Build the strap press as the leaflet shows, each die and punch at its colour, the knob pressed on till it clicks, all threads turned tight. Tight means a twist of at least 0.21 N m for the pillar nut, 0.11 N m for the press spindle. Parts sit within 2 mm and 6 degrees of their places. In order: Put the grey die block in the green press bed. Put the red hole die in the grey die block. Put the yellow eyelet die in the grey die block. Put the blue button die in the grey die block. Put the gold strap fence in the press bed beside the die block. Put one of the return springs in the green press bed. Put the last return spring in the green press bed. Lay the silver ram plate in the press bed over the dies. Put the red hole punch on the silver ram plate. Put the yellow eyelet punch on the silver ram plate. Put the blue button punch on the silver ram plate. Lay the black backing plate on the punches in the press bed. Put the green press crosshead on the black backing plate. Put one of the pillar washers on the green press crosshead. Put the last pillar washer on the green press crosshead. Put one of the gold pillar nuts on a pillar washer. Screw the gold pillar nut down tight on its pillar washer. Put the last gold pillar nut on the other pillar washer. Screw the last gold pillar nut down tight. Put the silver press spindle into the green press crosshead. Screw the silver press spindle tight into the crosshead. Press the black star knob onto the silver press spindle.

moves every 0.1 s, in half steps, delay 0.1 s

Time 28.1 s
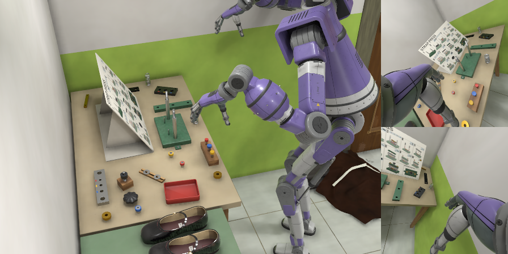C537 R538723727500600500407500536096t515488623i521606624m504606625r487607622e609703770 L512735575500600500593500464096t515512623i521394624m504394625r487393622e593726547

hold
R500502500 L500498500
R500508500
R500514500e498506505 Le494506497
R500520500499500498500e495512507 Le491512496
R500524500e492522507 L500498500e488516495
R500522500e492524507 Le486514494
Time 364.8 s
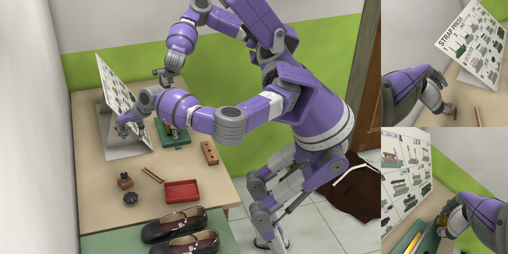C537 R468751650500600500467500594030t515524624i524568626m507569626r490543556e504682692 L442746568500600500593500465043t515482624i523424625m506424625r490460566e523696513

Rt500496500i499509499r500498506
Ri500505500m500503500r500497507
Ri500501500r500499505
Ri500498500r500500504
hold
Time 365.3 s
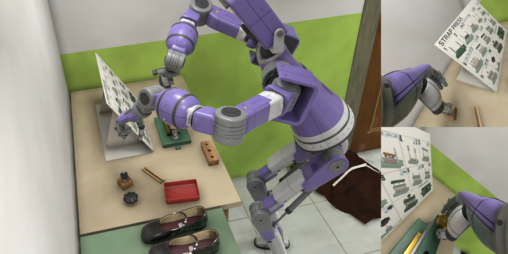C537 R468751650500600500467500594040t515520624i524575625m507574625r490540564e504682692 L442746568500600500593500465043t515482624i523424625m506424625r490460566e523696513

R500500500500472500500
R500500500500428500500r500500501e522486545
R500498500500398500500
R501498502498392501500
R501500502498390501500e549512596
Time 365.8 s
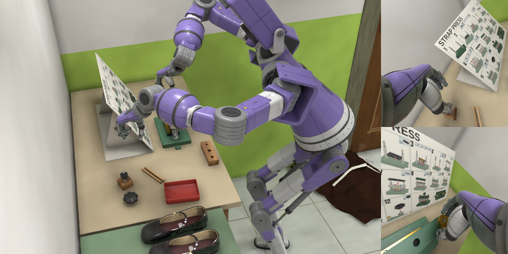C537 R468751650500600500417500555039t515520624i524574625m507574625r490540566e510681705 L442746568500600500593500464043t515482624i523424625m506424625r490460566e523697513

R500500500498392501500
R500498500500390500500e559522589
R499500503500392500500
R499500503498400501500e546524557
R498500501498410501500
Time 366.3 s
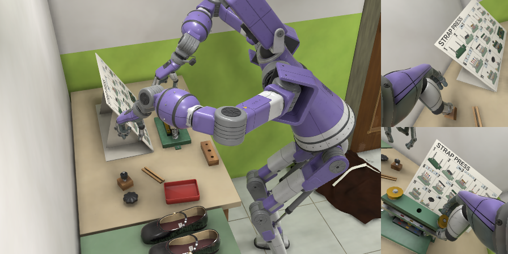C537 R468751650501600501407501462039t515520624i524574625m507574625r490540566e524686725 L442746568500600500593500464043t515482624i523424625m506424625r490460566e523696513

R498498501498414501500
R498500501497418499500
R496500500497420499500e491554509
R497500499499420498500e478576501
R499502503499410498500
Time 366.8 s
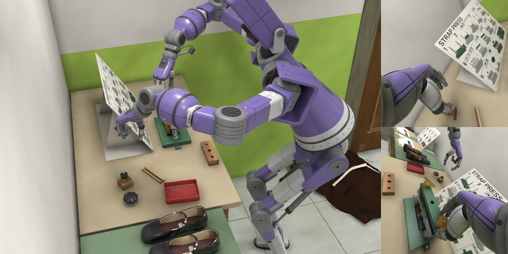C537 R468751650500600500459500409039t515520624i524574625m507574625r490540566e524698728 L442746568500600500593500465043t515482624i523424625m506424625r490460566e523696513

R499502503500398500500
R499500498500390500500
R501502497500388500500t500502500i500497500m500497500
R499502498500388500500t500504500i500495500m500495500e436508414
R500500500502396499500m500495500
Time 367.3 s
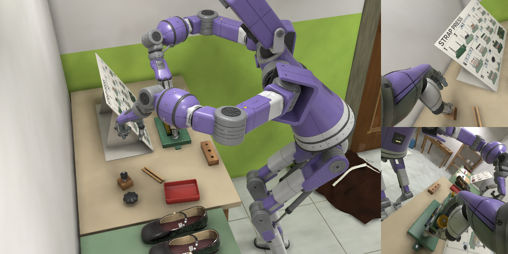C537 R468751650500600499552499415035t515521624i524571625m507572626r490540566e509706713 L442746568500600499593500465043t515482624i523424625m506424625r490460566e523696513

R500498500502434499500t500504500i500495500m500494500
R500500500503476501500t500503500i500495500m500494500
Rt500503500i500495500m500494500
R500500500503506501500t500503500i500495500m500499500
R498502501502544499500i500498499m499497498
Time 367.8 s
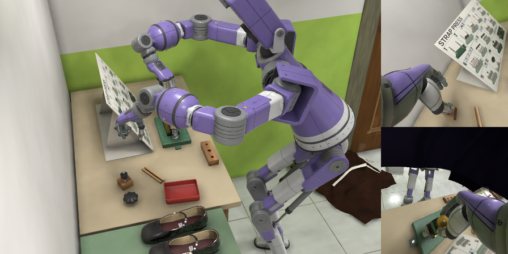C537 R468751650500600499575500434026t515524624i524566626m507566626r490540566e505706706 L442746568500600500593500464043t515482624i523424625m506424625r490460566e523696513

R498502501502586499500t501510498i499496499m499495498r500500497e545492571
R499500503500608500500t502516496i499493498m499492497
R501498502500614500500t503516496i499492498r500500497
R501500502498608501500t503516496i499490497m500490497r500500497e562482569
R501500502498604501500
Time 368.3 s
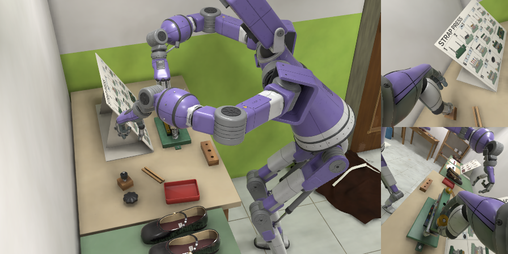C537 R468751650501600501493501400023t514527624i524565625m506564625r490540562e519703724 L442746568500600500593500464043t515482624i523424625m506424625r490460566e523696513

R501498502498598501500m500491497r500500497
R503498501498592501500r500500497
R502498499498586501500e519464510
R502500499500586500500r500501497
R502498499500586500500e486496487
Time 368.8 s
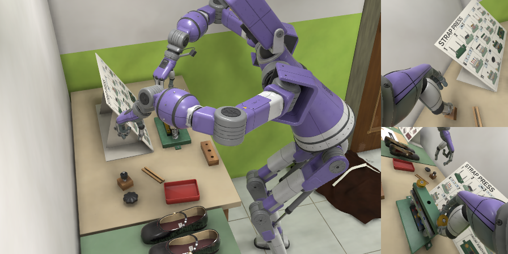C537 R468751650501600500421501438023t514527624i524565625m506564625r490541558e525695729 L442746568500600500593500464043t515482624i523424625m506424625r490460566e523696513

R502498499500594500500
R502500499501604502500r500501499
R501498497501608502500e442480434
R501498497501612502500e437470416
R501500497501612502500e438468402
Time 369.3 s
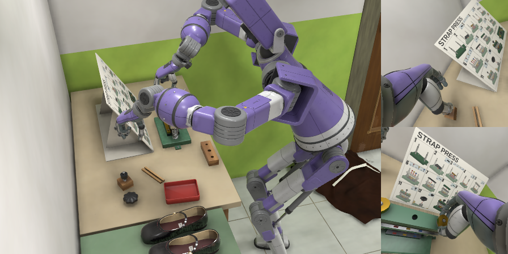C537 R468751650501600499403501526023t514526624i524565625m506564625r490542556e514693716 L442746568500600500593500465043t515482624i523424625m506424625r490460566e523696513

R501500497503612501500t504517496r500501499e444476401
R500500496502612499500e458458397
R500500496502608499500e475436395
R501498497503578501500e490446422
R499498498501536502500
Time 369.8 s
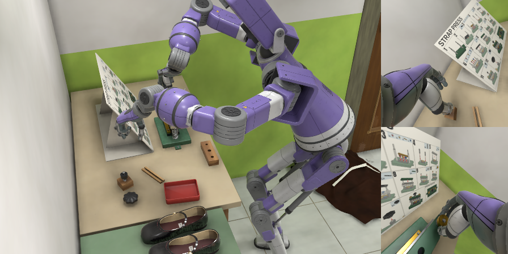C537 R468751650500600500463500593023t514527624i524565625m506564626r490543555e504681692 L442746568500600500593500465043t515482624i523424625m506424625r490460566e523696513

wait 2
Rt503515496m500492497
Rt502507499i499496499m500496499
Rt500499500i500501500m500501500
Rt500499500
Rt500499500i500502500m500502500
Rt500498500i500502500m500502500
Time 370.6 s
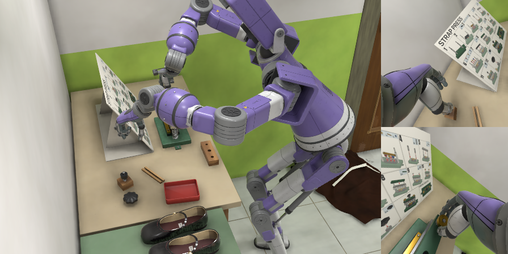C537 R468751650499600500466500594027t514525625i525567626m506567626r490543555e504681691 L442746568500600500593500465043t515482624i523424625m506424625r490460566e523696513

Rt500496500i500504500m500503500
Rt501493500i500506500m500509499r500498504
Rt501496500m500507499r500497506
Ri499503500m500504500r500498508
hold
Rr500500504
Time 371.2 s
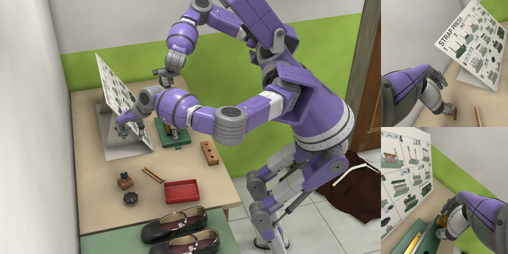C537 R468751650499600500466500594040t515519625i524573626m506574625r490540562e504681691 L442746568500600500593500465043t515482624i523424625m506424625r490460566e523696513

Rr500500503
R500500500500468500500
R500500500500424500500e522488545
R500500500500398500500
R501500502500392500500
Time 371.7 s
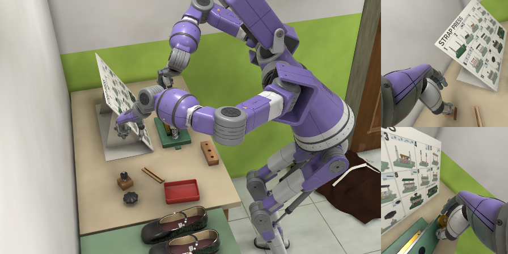C537 R468751650500600500443500582039t515519625i524574626m506574626r490540566e507680696 L442746568500600500593500464043t515482624i523424625m506424625r490460566e523696513

R500500500500392500500e549510596
R500500500500390500500
R500498500500392500500e557522585
R501500502498392501500
R501500502497402499500
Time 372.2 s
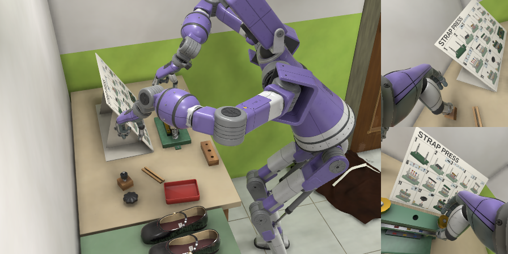C537 R468751650500600501400501497039t515519625i524574626m506574626r490540566e519683719 L442746568500600500593500464043t515482624i523424625m506424625r490460566e523697513

R499500503497414499500e531518536
R498500501497420499500
R497498499498422501500e502542517
R496500500498422501500e491564512
R498502501499418498500e478578501
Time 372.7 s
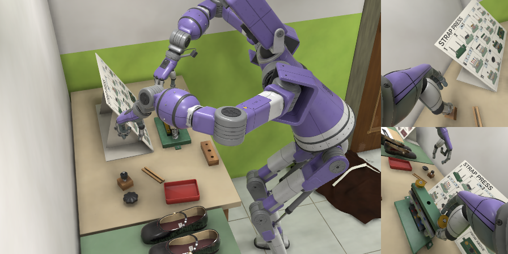C537 R468751650500600500439500420039t515519625i524574626m506574626r490540566e525694728 L442745568500600500593500465043t515482624i523424625m506424625r490460566e523696513

R498502501499408498500e465576481
R500500500500396500500
R500502500500390500500
R500502500500390500500t500503500i500497500m500496500
R499502498500388500500t500506500i500495500m500494500e436506414
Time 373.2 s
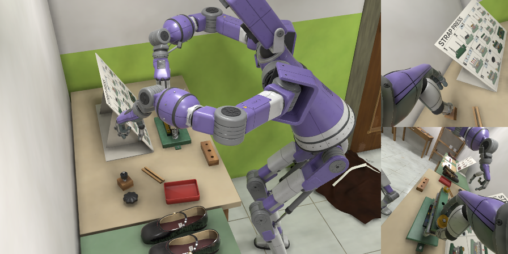C537 R468751650500600500515500401039t515519625i524574626m506574626r490540566e516706721 L442746568500600500593500465043t515482624i523424625m506424625r490460566e523696513

R499500498502396499500i500495500m500494500
R499498498503434501500t500505500i500494500m500494500
R500500500503474501500t500505500i500495500m500494500
Rt499500500i500494500m500494500
R500502500503508501500t500504499i500498499m500497499
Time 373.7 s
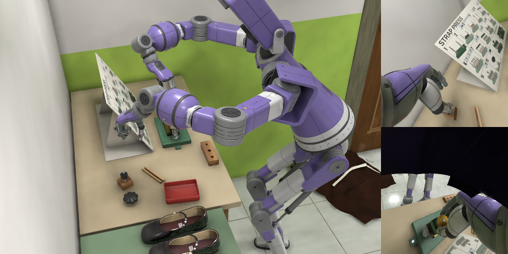C537 R468751650500600499575499434026t515525625i524566626m506566626r490540566e505707706 L442746568500600500593500464043t515482624i523424625m506424625r490460566e523697513

R500502500503546501500t501511497i499496498m500495497r500500498e519496535
R499502503502586499500t502518495i499494498m500493496r500500497
R499500503500606500500t502518495i499493498m500492496e559492584
R499500503500608500500t502517495i499492498m500490496r500500497
R500500500498610501500r500500497
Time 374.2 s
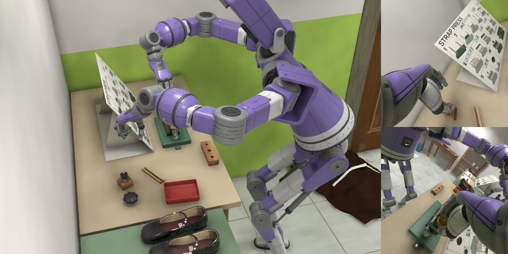C537 R468751650500600501523501403024t515527624i524566625m506566625r490540563e515706721 L442746568500600500593500464043t515482624i523424625m506424625r490460566e523696513

R500498500498608501500t503516496e557470556
R501498502498600501500r500500497
R500498500498590501500
R500498500498586501500
R502498499501588502500r500501497
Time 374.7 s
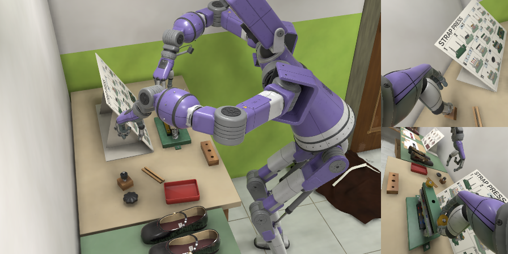C537 R468751650501600500438501422024t515527624i524565625m507566625r490541559e525699730 L442746568500600500593500465043t515482624i523424625m506424625r490460566e523696513

R502498499501590502500
R502498499501596502500
R502498499500604500500r500501499
R499498498500610500500e440480430
R499500498501612502500
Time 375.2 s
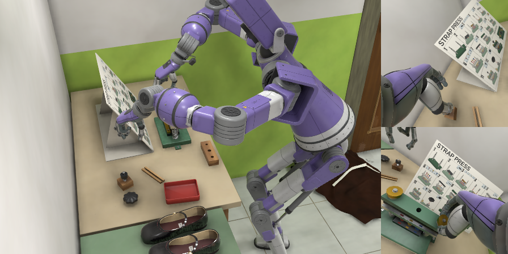C537 R468751650501600499400501498023t515527624i524565625m507566625r490542556e516695720 L442746568500600500593500465043t515482624i523424625m506424625r490460566e523696513

R501498497501612502500e437486409
R501500497503614501500e445472402
R501500497503610501500e461442394
R501500497504606500500e477428394
R499498498503574501500e490448426
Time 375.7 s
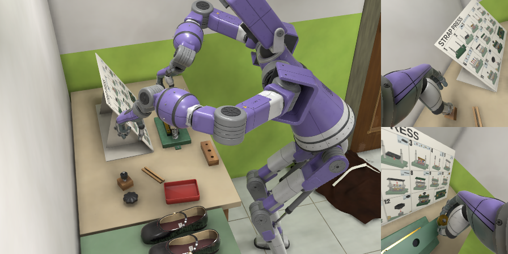C537 R468751650500600499445501584023t515527624i524565625m507566625r490542556e504685696 L442746568500600499593500465043t515482624i523424625m506424625r490460566e523696513

R499498498503534501500
R499498498500508500500
hold
Rt503514496i499493498m499491497r500501500
Rt501506499i499497499m500496499
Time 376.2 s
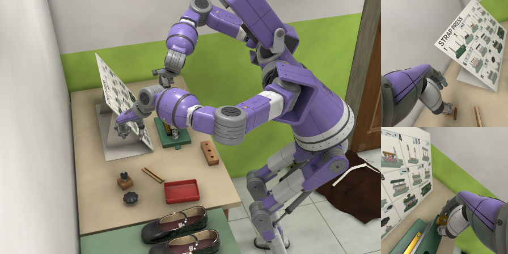C537 R468751650500600500467500594025t515526624i524566625m507567626r490543556e504682692 L442746568500600500593500464043t515482624i523424625m506424625r490460566e523696513

Rt500499500i500501500m501500500r500499500
Ri500501500m500501500r500499500
Rt500498500i500501500m500502500
Rt500498500i500502500
R500500500t500496500i500504500m500504499
Rt500495500i500506500m500506499r500499505
hold
Rm500502500r500499505
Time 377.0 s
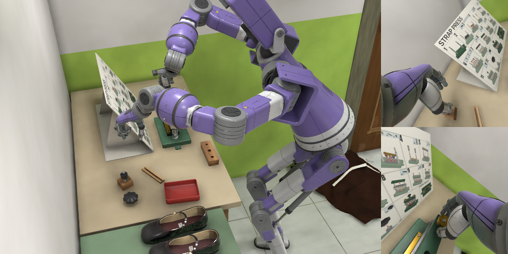C537 R468751650500600500467500594034t515522624i524571625m507572625r490542557e504682691 L442746568500600500593500465043t515482624i523424625m506424625r490460566e523696513

Rr500499506
hold
R500500500500496500500
R500500500500464500500
R500500500500422500500e524488553
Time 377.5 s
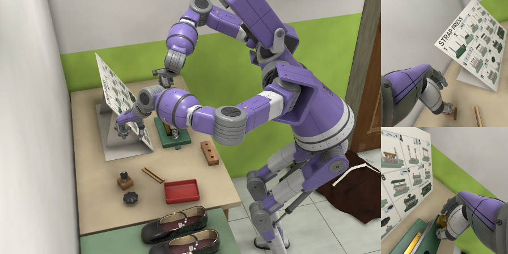C537 R468751650500600500463500593039t515520624i524574625m507574625r490540565e505682693 L442746568500600500593500465043t515482624i523424625m506424625r490460566e523696513

R501500502500396500500
R501498502500390500500e545498587
R501500502498390501500
R500500500498390501500e557522597
R500500500500392500500
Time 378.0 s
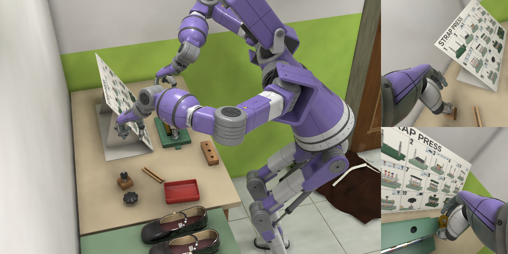C537 R468751650500600500403500524039t515520624i524574625m507574625r490540565e517683716 L442746568500600500593500464043t515482624i523424625m506424625r490460566e523696513

R501500502500394500500e554526571
R499500503498402501500
R498500501497412499500
R498500501497420499500
R496500502497424499500
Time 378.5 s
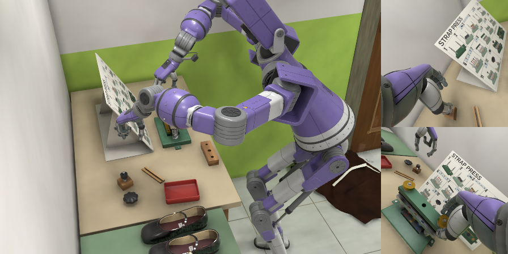C537 R468751650501600501421501439039t515520624i524574625m507574625r490540565e526689728 L442746568500600500593500464043t515482624i523424625m506424625r490460566e523696513

R496498500498424501500e489552506
R497500499500418500500e477574499
R499502503500408500500
R501502502499396498500
R500502500499388498500
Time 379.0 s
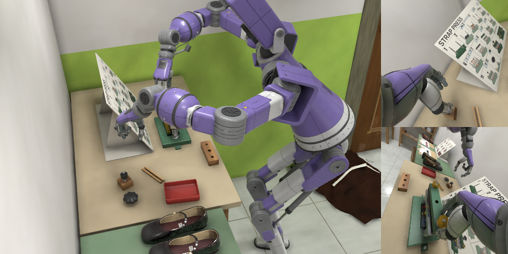C537 R468751650500600500486500401039t515520624i524574625m507574625r490540565e519703724 L442746568500600500593500465043t515482624i523424625m506424625r490460566e523696513

R499502498500388500500t500503500i500496500m500497500
R499500498500388500500t500505500i500495500m500495500e438506415
R501500497502400499500t500505500i500495500
R501500497503438501500t500504500i500495500m500495500
R500500500503478501500t500504500i500495500m500495500
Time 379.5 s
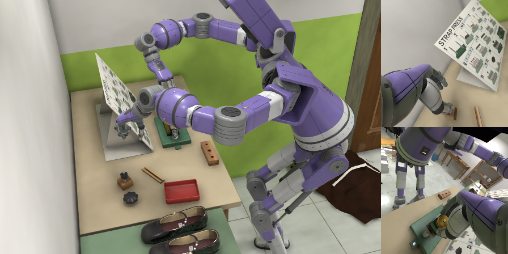C537 R468751650501600499572498431030t515524624i524569625m507569625r490540565e505706706 L442746568500600500593500465043t515482624i523424625m506424625r490460566e523696513

Rt500499500i500495500m500495500
R500500500503510501500i499499500m500495500
R498502501503550501500t501506499i499497499m500498499e525496543
R499502503503588501500t501513497i499495498m499496498r500501498
R500500504500606500500t502519495i499491497m499494496r500500497e558488582
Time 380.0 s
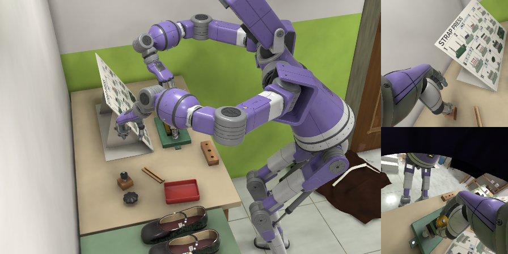C537 R468751650500600501558500418025t514525624i524565625m507565625r490540565e509706713 L442746568500600500593500465043t515482624i523424625m506424625r490460566e523697513

R499498503498614501500m499492497
R501498502498612501500r500500497
R501498502498610501500t503515496i498490497r500500497e557464551 Le502500499
R500498500498598501500m500492497
R502498499498588501500r500501497
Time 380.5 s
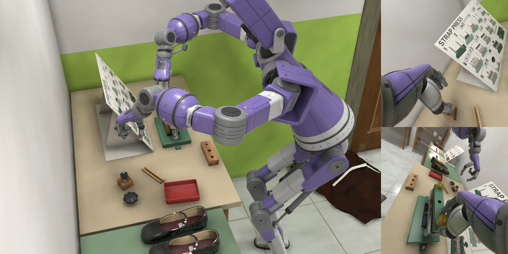C537 R468752650501600501463501407023t514527624i524565625m506565625r490540561e524699728 L442746568500600500593500464043t515482624i523424625m506424625r490460566e523696513

R502498499498584501500e517464507
R502498499500584500500e501482497
R502498499500586500500t503516496r500501498e484506488
R502498499499596503500
R502498499499606503500
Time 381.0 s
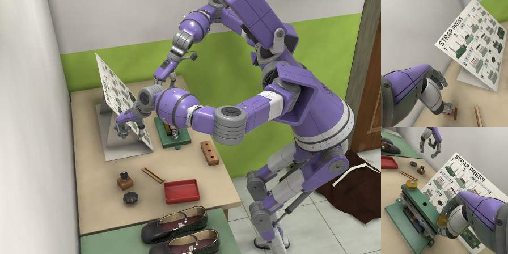C537 R468752650501600500409501459023t514527624i523565625m506564625r490542557e523696727 L442746568500600500593500464043t515482624i523424625m506424625r490460566e523696513

R501498497501612502500r500501499e439476428
R501498497500612500500
R499498498500610500500e441474407
R499498498503612501500e447470401
R501498497504612500500e460448392
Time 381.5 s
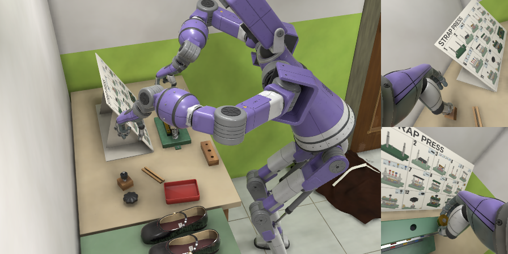C537 R468752650501600498412501547023t514527624i523565625m506564625r490543556e510692711 L442746568500600499593500465043t515482624i523424625m506424625r490460566e523696513

R501498497503608501500e474444396
R499498498503574501500e488460431
R499498498501532502500
R499498498500508500500
hold
